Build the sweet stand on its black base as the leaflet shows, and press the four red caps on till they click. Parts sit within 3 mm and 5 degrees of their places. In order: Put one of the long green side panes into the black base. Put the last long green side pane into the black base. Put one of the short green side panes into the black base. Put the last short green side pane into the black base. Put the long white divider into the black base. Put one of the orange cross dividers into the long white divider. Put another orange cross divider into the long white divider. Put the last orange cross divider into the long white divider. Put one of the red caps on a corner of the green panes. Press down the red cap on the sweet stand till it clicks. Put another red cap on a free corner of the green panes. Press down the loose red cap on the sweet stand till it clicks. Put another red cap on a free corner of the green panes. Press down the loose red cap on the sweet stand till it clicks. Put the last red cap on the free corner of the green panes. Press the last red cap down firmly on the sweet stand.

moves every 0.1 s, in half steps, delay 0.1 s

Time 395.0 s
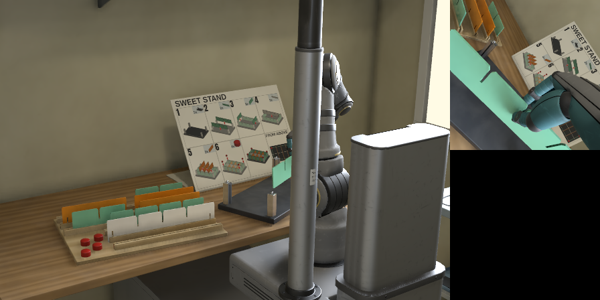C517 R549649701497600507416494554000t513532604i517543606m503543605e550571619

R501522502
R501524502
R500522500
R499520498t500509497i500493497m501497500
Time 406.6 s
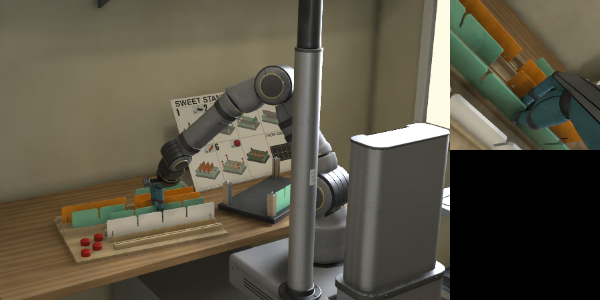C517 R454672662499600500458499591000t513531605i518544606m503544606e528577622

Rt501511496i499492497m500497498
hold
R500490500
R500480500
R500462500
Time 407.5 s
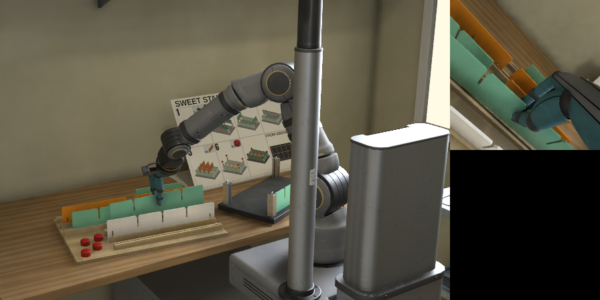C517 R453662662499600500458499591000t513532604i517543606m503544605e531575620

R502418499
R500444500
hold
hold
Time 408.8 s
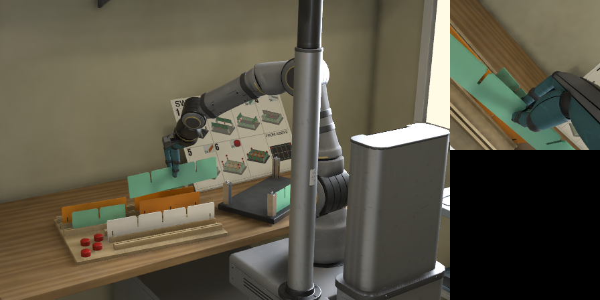C517 R467648674499600501448499586000t513532604i517543606m503544605e545570613

R600496599504478500500
R600498599504478500500
R599498597504478500500
R600498599504478500500
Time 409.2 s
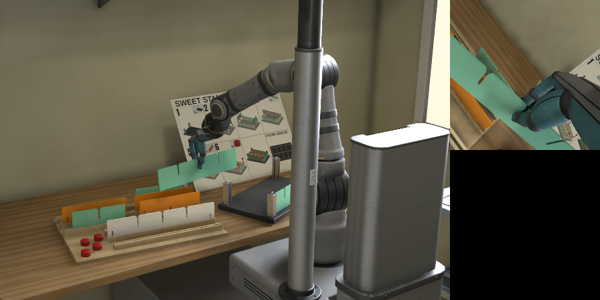C517 R482647688499600502439498580000t513532604i517543606m503544605e547570614

R600498599504478500500
R599500597504476500500
R599500597503476501500
R599500597503476501500e534522570
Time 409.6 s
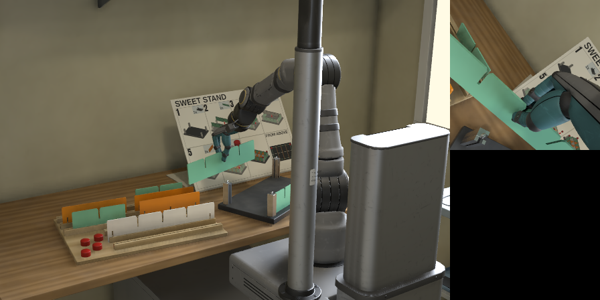C517 R498647703499600503430497572000t513532604i517543606m503544605e550571620

R598502593503478501500
R584504582503482503500
R568506563503486501500
R542506539503490501500
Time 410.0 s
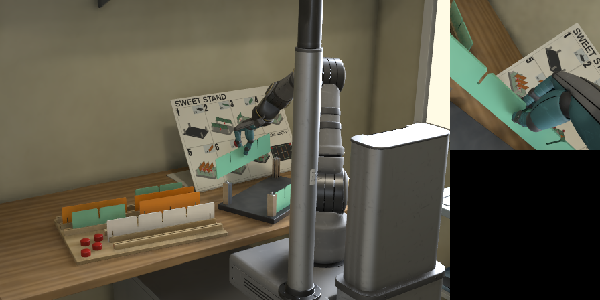C517 R514648718497600504422495562000t513532604i517543606m503544605e555575631

hold
hold
hold
hold
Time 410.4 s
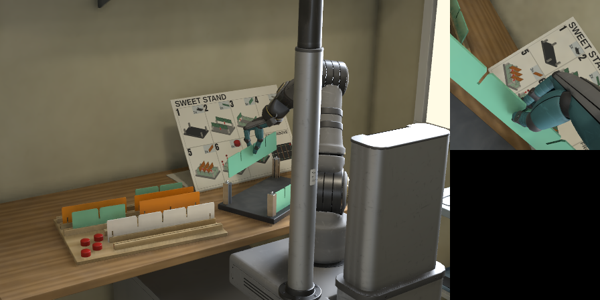C517 R519648723497600505419494559000t513532604i517543606m503544605e558577635

hold
Ri500492497m500498500
R498498501
R497498499
hold
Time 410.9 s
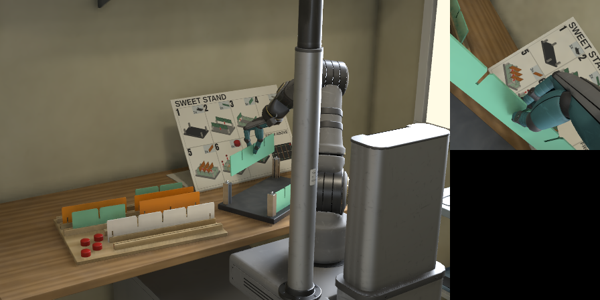C517 R519648723497600505419494559000t513532604i518543606m503545606e558577635

hold
hold
hold
R499502498509508501500
R499502498517514504500
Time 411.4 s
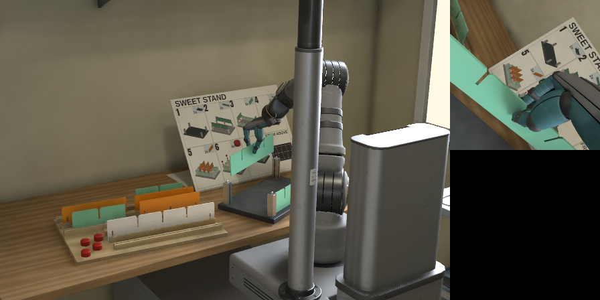C517 R519648723497600505419494559000t513532604i519543606m503545606e558577635

R501504497518514501500
R502508499
R500514500504504500500
R501518502m501497498
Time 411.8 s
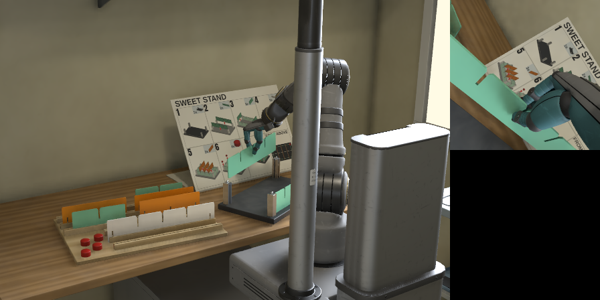C517 R519649723497599514424489563000t513532604i519543606m503545606e558575632

R501522502
R500522500
R499518498
R499514498
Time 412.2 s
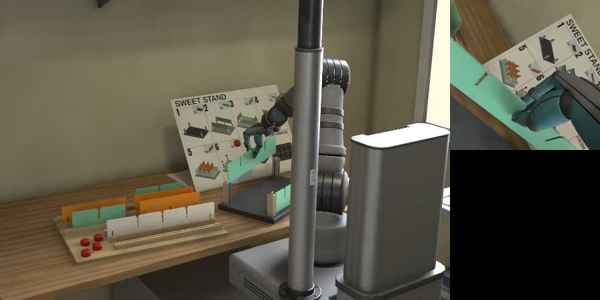C517 R519652723496599514424488564000t513532604i519543606m504545605e558576633

R500514500496500502500
R501516502495500504500
R502518504492500506500
R502518504492500506500
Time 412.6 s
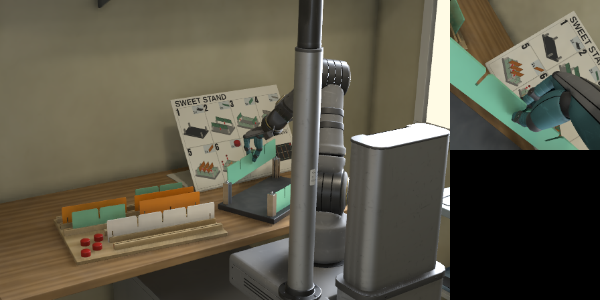C517 R519655723496599513424488564000t513532604i519543606m504545605e559576634

R501512502493500505500
hold
R500502500
hold
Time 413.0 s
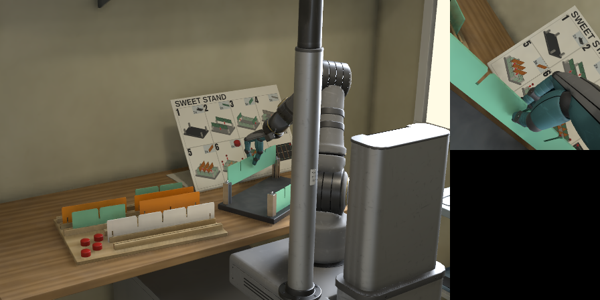C517 R519657723493599509424488564000t513532604i519543606m504545605e560578636

hold
R500514500
R501528502501500502500
R501544502
R501552502
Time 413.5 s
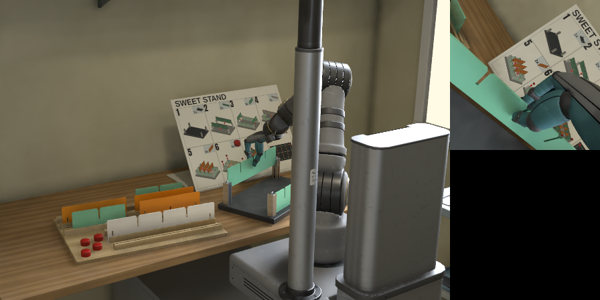C517 R519659723492599509424488564000t513532604i519543606m504545605e560578637

R500550500
R500542500t503510497
R500532500
R500522500
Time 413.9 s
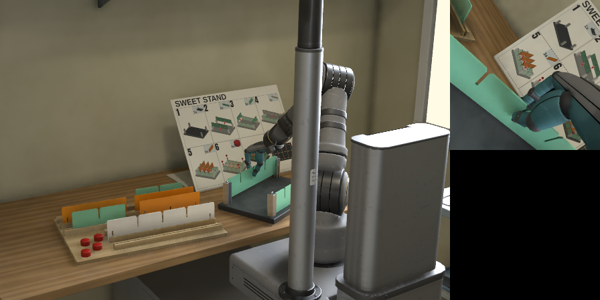C517 R519667723492599509424488564000t513532604i519543606m504545605e563581641

hold
hold
hold
R500502500t502508497i499494497
R500504500t501503499i499498499m500499499
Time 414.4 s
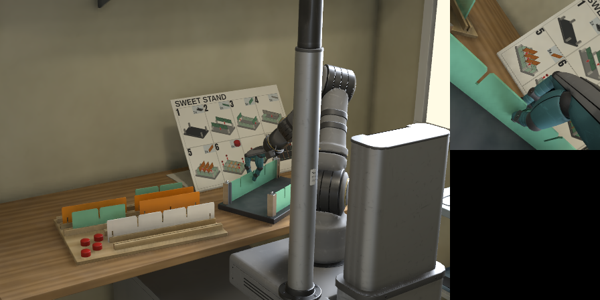C517 R519670723492599509424487564000t513532604i519543606m504545605e564582642

Rt500499500i500501500m500501500
Rt500498500i500501500m500501500
R500498500t500498500i500502500m500502500
R501490502t500498500i500502500m500503500
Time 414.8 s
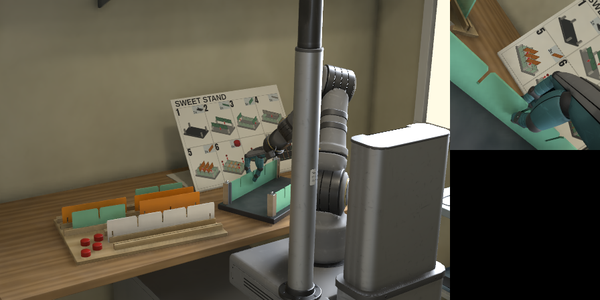C517 R519670723492599509424488564002t513531604i519544606m504546605e564582642

R501472502t500495500i500507500m500506500
R496454502t500489500i500514500m500511500
R479436502500504500500m500510500
R458428503499506498500t500494500
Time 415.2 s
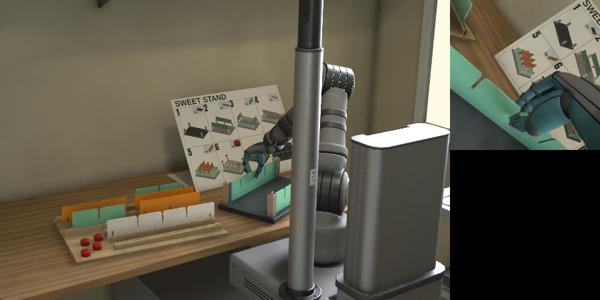C517 R519666723492599510424487564018t513524604i518554606m504554605e563581641

R424436504497512499500i499503500
R392452502497516497500
R370470496497520497500
R360482487496522495500
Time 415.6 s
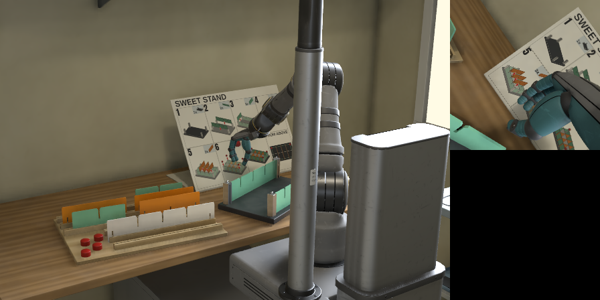C517 R507656724493599508429490569026t513520604i518559606m504559605e555578637

R360488477495524498500
R360492466495526498500
R363496453495526498500
R367498443495524498500
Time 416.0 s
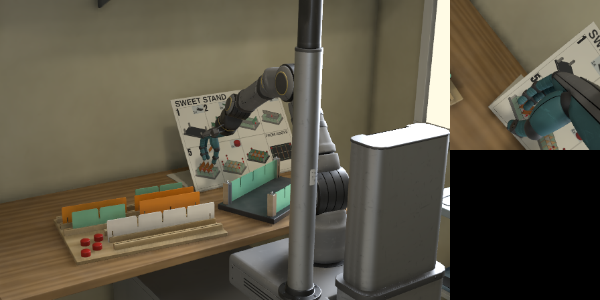C517 R484655720496600505438493578026t513520604i517559606m504559605e540579636

R374502432495524498500
R380506422495524498500
R387514413497524497500
R397522411497522497500
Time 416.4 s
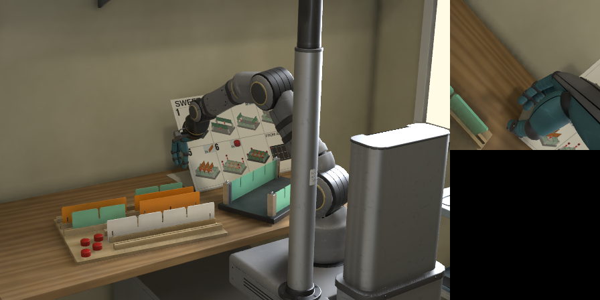C517 R464655710499600502449497586026t513520604i517559606m504559605e526581629

R423530426497518497500
R450532447497512499500
R475526471
hold
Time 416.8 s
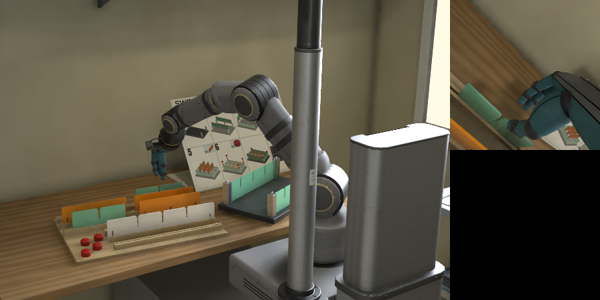C517 R451660698500600501458499591026t513520604i517559606m504559605e515585622

R496506495
hold
hold
hold
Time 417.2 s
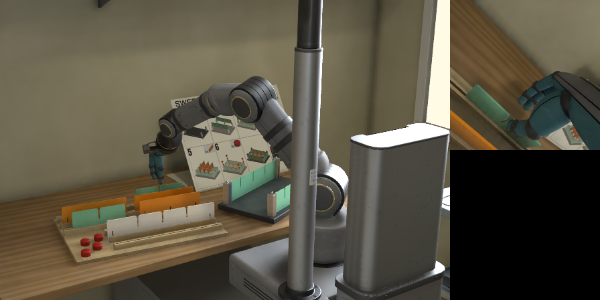C517 R450661697500600501458499591026t513520604i517559606m504559605e514586621

hold
hold
R503498503
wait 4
R503526501t500505500i500494500m500495500
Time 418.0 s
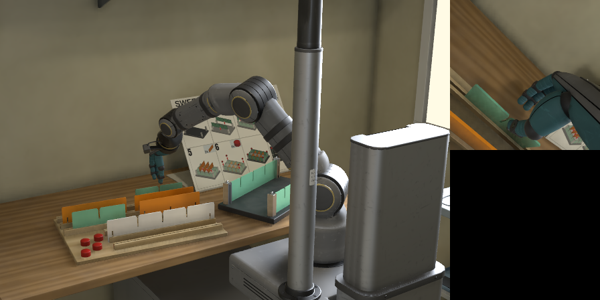C517 R450661697500600501458499591026t513520604i517559606m504559605e514586621

R504550500498500501500
R503564501t500505500i500494500m500495500
R503556501t500504500i500493500m500495500
R503538501t500504500i500494500m500495500
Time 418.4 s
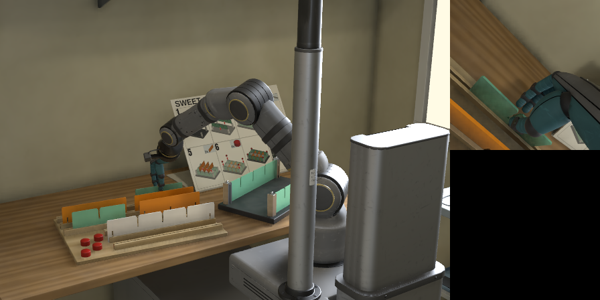C517 R451668697500600500458500591016t513525604i517553606m504554605e512587622

Rt500504500i500493500m500495500
Rt500504500i500493500m500495500
Rt500504500i500494499m500495500
Rt500504500m500494500
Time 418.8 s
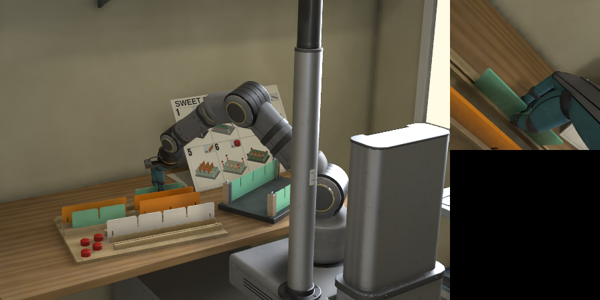C517 R451672697500600500458500591004t513529604i518545606m504547606e511589623

Rt499504500
Rt500501500m500499500
Rt500504498i500495498m500499498
Rt501508497i499493498m500498498
Rt501511496i499491497m500496498
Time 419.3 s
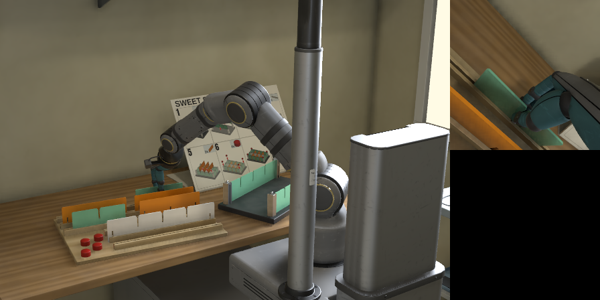C517 R451672697500600500458500591000t513531604i518543606m504544605e511589623

hold
hold
R500490500
R500480500
R500462500
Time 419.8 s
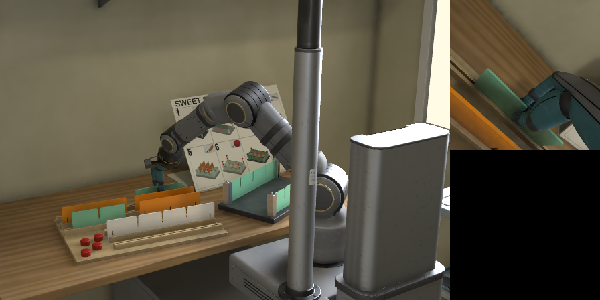C517 R451671697500600500458500591000t513532604i518543606m504544605e511589623

R503446501
R503426501
R503412501
R501410502
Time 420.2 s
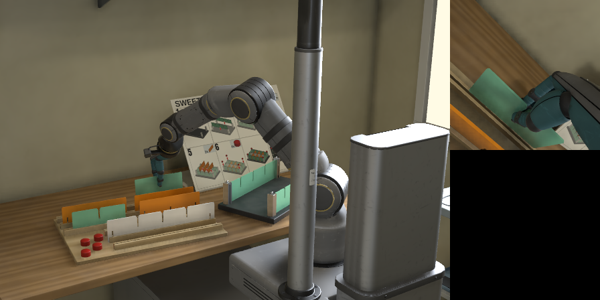C517 R451663697500600500458500591000t513532604i518543606m504543605e513586622

R503420501
R501444502
hold
hold
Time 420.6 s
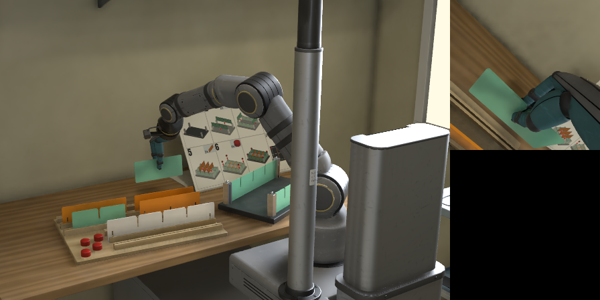C517 R451651697500600500458500591000t513532604i518543606m504543605e517583621

hold
hold
R522492510500506500500
R545484520502514499500
R579482534502522499500
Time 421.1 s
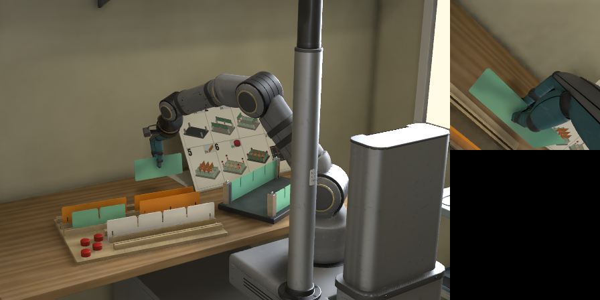C517 R451650698500600500459500591000t513532604i518543606m504543605e518583621

R604484545501530497500
R618490552501534497500
R625494556503538497500
R625496556503538497500
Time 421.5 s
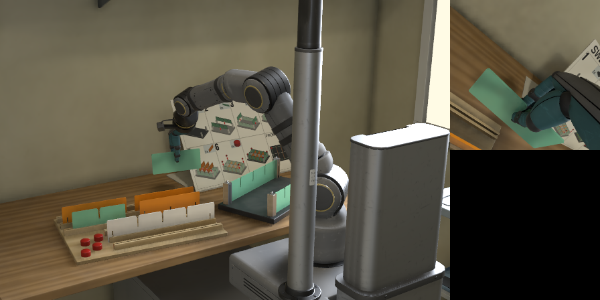C517 R466648704501600501473500596000t513532604i518543606m504543605e522579619

R627498555503538497500
R625498556503538497500e510494502
R628500557503538497500
R625500556503538497500
